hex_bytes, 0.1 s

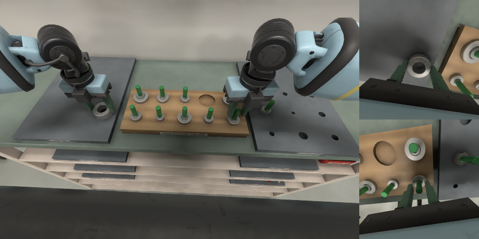R 171 367 273, 0 100 1, 100 0 7, 30. L -254 393 309, 0 100 0, 100 0 -3, 57. Base. Head 3 56. Camera 438, 0 83 56, 100 0 0

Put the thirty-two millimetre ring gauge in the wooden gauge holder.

80382672B800800800BA480F85A74681A7FA81C930800800800800800
